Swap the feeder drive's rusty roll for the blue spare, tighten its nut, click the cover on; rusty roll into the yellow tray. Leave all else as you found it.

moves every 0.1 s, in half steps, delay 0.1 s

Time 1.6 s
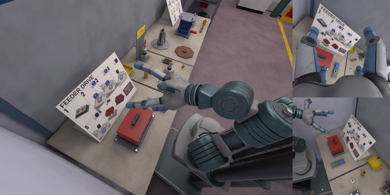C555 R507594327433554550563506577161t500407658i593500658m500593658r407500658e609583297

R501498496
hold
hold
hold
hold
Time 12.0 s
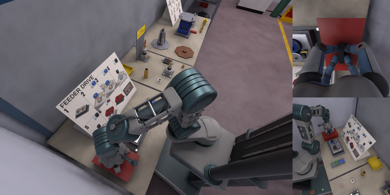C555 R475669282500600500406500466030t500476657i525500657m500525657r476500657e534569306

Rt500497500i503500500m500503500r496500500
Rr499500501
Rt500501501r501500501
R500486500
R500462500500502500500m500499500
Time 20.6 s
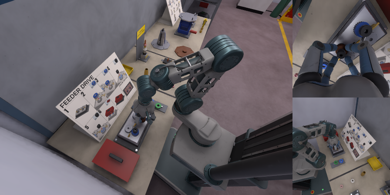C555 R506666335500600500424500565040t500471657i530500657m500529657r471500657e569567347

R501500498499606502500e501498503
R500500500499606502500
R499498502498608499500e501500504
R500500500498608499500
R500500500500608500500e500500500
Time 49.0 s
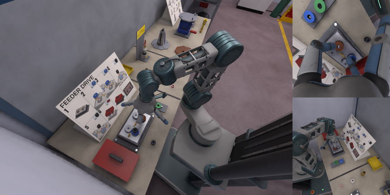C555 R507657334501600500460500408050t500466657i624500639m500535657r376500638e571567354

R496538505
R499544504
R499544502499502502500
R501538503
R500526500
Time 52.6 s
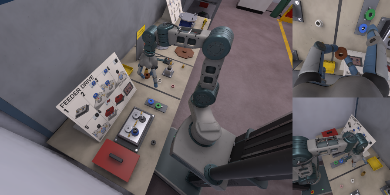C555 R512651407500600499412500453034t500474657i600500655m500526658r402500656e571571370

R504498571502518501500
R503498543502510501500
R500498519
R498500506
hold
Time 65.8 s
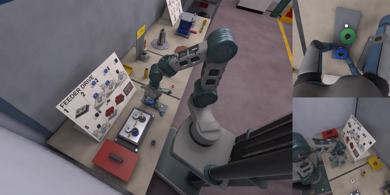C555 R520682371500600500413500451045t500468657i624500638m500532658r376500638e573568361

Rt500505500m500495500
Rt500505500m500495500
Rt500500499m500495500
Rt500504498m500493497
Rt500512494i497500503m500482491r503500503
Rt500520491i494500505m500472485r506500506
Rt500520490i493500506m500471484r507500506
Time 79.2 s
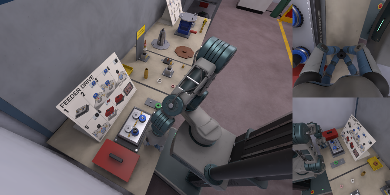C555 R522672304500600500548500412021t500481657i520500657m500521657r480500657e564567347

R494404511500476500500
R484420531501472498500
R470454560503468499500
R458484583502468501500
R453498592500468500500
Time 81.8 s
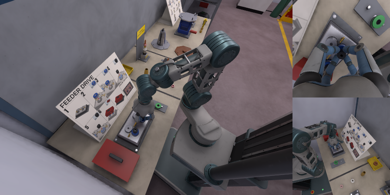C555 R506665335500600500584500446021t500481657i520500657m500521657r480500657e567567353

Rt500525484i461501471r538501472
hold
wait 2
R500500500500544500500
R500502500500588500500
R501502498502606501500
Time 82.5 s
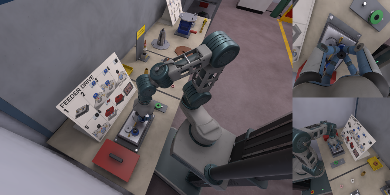C555 R506665335500600500571500430021t500481657i520500657m500521657r480500657e567567353

R499502497502608501500
R498502499500608500500
R498502499500610500500
R498502499500610500500
R498502499500608500500
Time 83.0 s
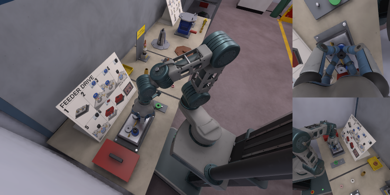C555 R506665335500600500481500402021t500481657i520500657m500521657r480500657e567567352

R498502499500608500500
R498502499500610500500
R498502499500610500500
R498502499500608500500
R496502499500608500500
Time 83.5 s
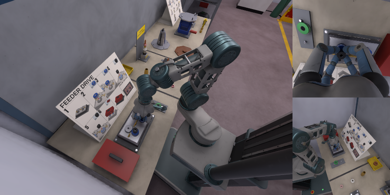C555 R506666335500600500408500461021t500481657i520500657m500521657r480500657e568567352

R496502499500608500500
R498502499500610500500
R497502501500610500500
R497502501500608500500e497500503
R497502501500608500500
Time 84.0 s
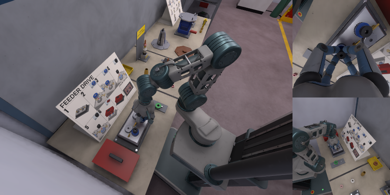C555 R506666335500600500417500555021t500481657i520500657m500520657r480500657e568567351

R497502501500610500500
R497502501500610500500
R497502501500610500500
R497502501500608500500
R497502501500608500500
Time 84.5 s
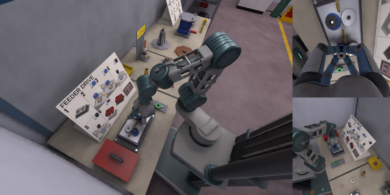C555 R506666335500600500500500600021t500481657i520500657m500520657r480500657e568566351

R499502502500610500500
R499502502499610502500
R499502502500602500500
R500502500500566500500
hold
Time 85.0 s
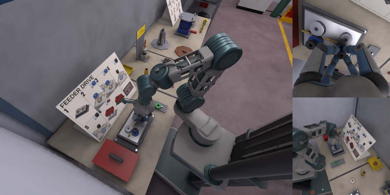C555 R506666335500600500580500560021t500481657i520500657m500521657r480500657e568567349

Rt500525485m501461471
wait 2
Rt500513494i478500488m500478488r521500488
R500502500500496500500t500500499i500500499m500501500r501500500
Rt500498500i502500500m500502500r498500500
R500502500500488500500t500496500i504500500m500504500r496500500
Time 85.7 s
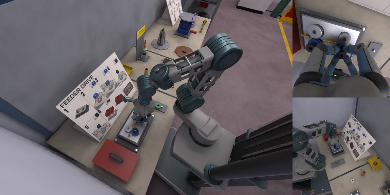C555 R506666335500600500582500557025t500479657i522500657m500523657r478500658e568567349

R500502500500454500500t500493500i507500500m500507500r493500500
R500500500500416500500t500492500i508500500m500508500r492500500
R500498500500394500500i505500500m500504500r495500500
R502498501500386500500t500498500
R502500501500386500500
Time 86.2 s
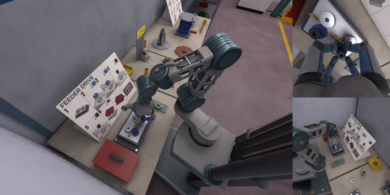C555 R506666335500600500535500594040t500471657i529500657m500530657r471500657e568567349

R500500500500386500500
R500500500500386500500
R500500500500386500500
R500500500500386500500
R500500500500386500500
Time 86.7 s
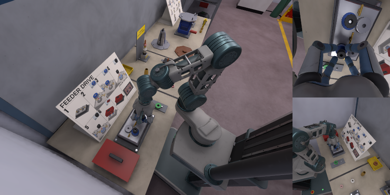C555 R506666335500600500437500578039t500471657i529500657m500529657r471500657e568566351

R500500500500386500500
R500500500500386500500
R500500500500386500500
R500500500500386500500
R500500500501386498500
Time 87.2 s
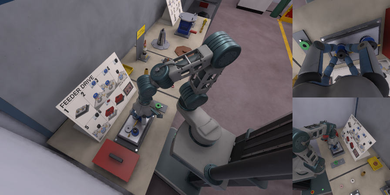C555 R506666335500600500401500486039t500471657i529500657m500529657r471500657e568566351

R500500500501386498500
R500500500500386500500
R500498500499386502500
R500500500500386500500
R500500500502386501500
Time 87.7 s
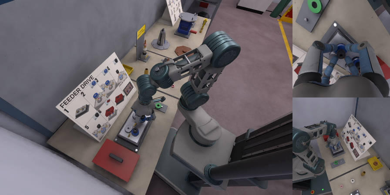C555 R506666335500600500471500404039t500471657i529500657m500529657r471500657e567567352

R500500500502386501500
R500500500500386500500
R500500500500386500500
R500500500500386500500
R500498500500388500500
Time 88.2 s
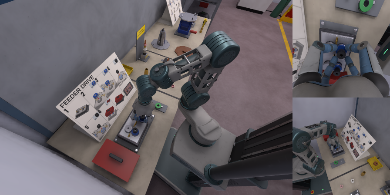C555 R506666335500600500568500427039t500471657i529500657m500529657r471500657e567567352

R500500500500394500500
R500500500500432500500
R502500501500474500500
hold
hold
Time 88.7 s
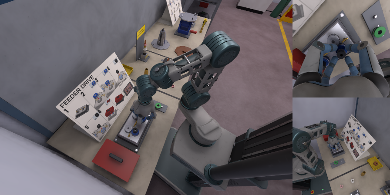C555 R506666335500600500595500469039t500471657i529500657m500529657r471500657e567567352

hold
Rt500503500i495500500m500496500r505500500
hold
Rt500503500m500496500
Rt500503500i495500500m500496500r505500500
Rt500503500i495500500m500496500r505500500
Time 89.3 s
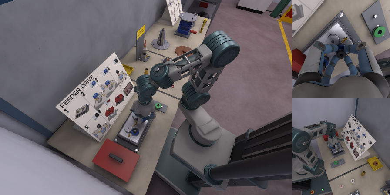C555 R506666335500600500595500468032t500474657i525500657m500525657r475500657e567567352

Rt500503500i495500500m500496500r505500500
Rt500503501i498500500m500496500r501500500
Rt500504501i500500499m500496501
Rt500499500i498500499m500499500r503500499
Rt500509495i482500491m500485492r519500491
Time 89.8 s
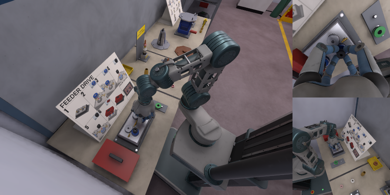C555 R506665335500600500595500468025t500478658i522500658m500521658r478500658e568567352

Rt500519488i467500480m500470480r533500480
Rt500527483i459500471m500461471r541500470
R500500500499524502500t500525485m500463473r540500471
R500500500499568502500
R500500500500600500500i461500472
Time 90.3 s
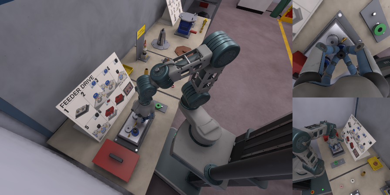C555 R506666335500600500590500457021t500479656i520500657m500519656r480500657e568567352

R498500499500612500500
R500500500500614500500
R499500502500614500500
R499500502500612500500
R500500500500614500500e499502504
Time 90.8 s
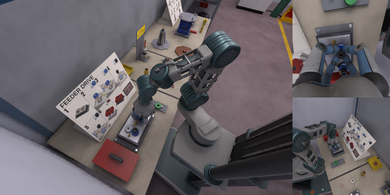C555 R506666335500600500512500401021t500480656i520500657m500519656r480500657e568567352

R500500500500614500500
R500500500500614500500
R500500500501612498500
R502500501500612500500
R502500501500614500500
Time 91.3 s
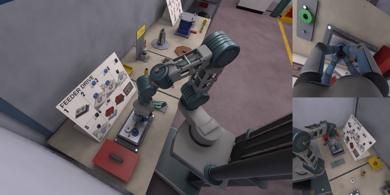C555 R506666335500600500422500438021t500479656i520500657m500519656r480500657e567567352

R502500501500614500500
R502500501498614499500
R502500501498612499500
R502500501500612500500
R503500499501614498500
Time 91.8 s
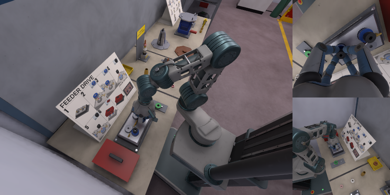C555 R506666335500600500410500544021t500480656i520500657m500519656r480500657e568567351

R501500498500614500500
R501500498500612500500
R501500498500612500500e499500504
R501500498498614499500
R501500498497614501500
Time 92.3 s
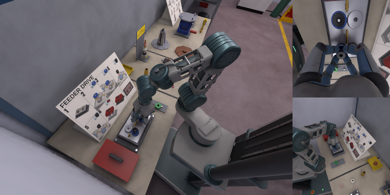C555 R506666335500600500481500598021t500480656i520500657m500519656r480500657e568567351

R501500498500612500500
R501500498500612500500
R501500498500614500500
R500500500500590500500
R500500500500544500500
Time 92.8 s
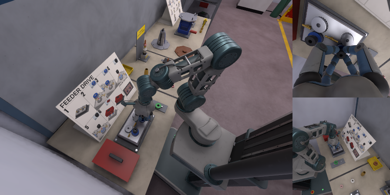C555 R506666335500600500573500568021t500480656i520500657m500519656r480500657e568567350

R500500500500512500500
hold
hold
R498500499499498502500t500518490i469500481m500470481r531500480
Rt500506497i489500495m500489495r511500495
R498500499500496500500t500499500i501500500m500501500r499500500
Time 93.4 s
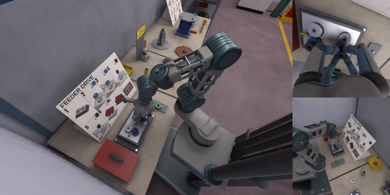C555 R506666335500600500580500560021t500479656i520500657m500519656r480500657e568567349

R498500499500488500500t500497500i503500500m500503500r497500500
R498500499500454500500t500495500i505500500m500505500r495500500
R500500500500418500500t500493501i507500500m500507500r492500500
R500500500500396500500t500495501i507500500m500508500
R502500501500388500500i504500500m500505500r496500500
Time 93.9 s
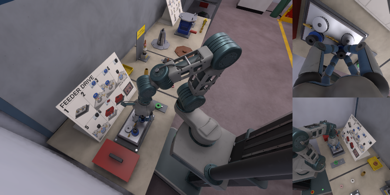C555 R506666335500600500557500582032t500474656i525500657m500525657r475500657e568567350

R500500500500386500500m500502500
R500500500500386500500
R500500500500386500500
R500500500500388500500
R500500500500388500500
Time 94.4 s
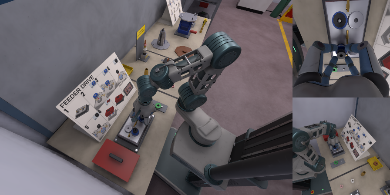C555 R506666335500600500460500592039t500471657i529500657m500529657r471500657e568567351

R500500500500386500500
R500498500500386500500
R500498500501388498500
R500500500501388498500
R500502500500386500500
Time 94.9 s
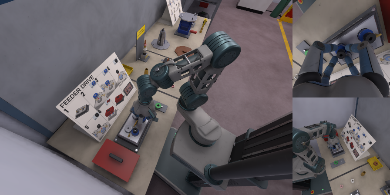C555 R506666335500600500401500514039t500471657i529500657m500529657r471500657e568567351

R500500500500386500500
R500500500500386500500
R500500500500388500500
R500500500500388500500
R500500500500386500500
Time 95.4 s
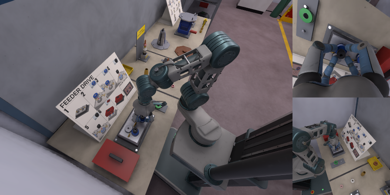C555 R506666335500600500437500422039t500471657i529500657m500529657r471500657e567567352

R500500500500386500500
R500500500499388502500
R500498500499388502500
R500500500502386501500
R500500500502386501500
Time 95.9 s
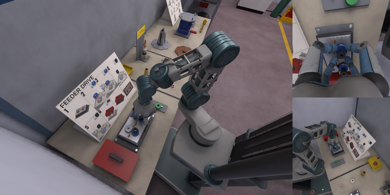C555 R506666335500600499533499406039t500471657i529500657m500529657r471500657e567567352

R500500500500388500500
R500500500500394500500
R500500500500432500500
R500500500500474500500
hold
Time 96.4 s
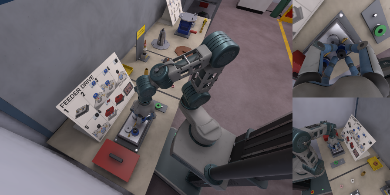C555 R506666335500600500595500470039t500471657i529500657m500529657r471500657e567567352

hold
Rt500504500i495500500m500496500r505500500
hold
Rm500496500r505500500
Rt500504500i495500500m500496500r505500500
Rt500504500i495500500m500496500r505500500
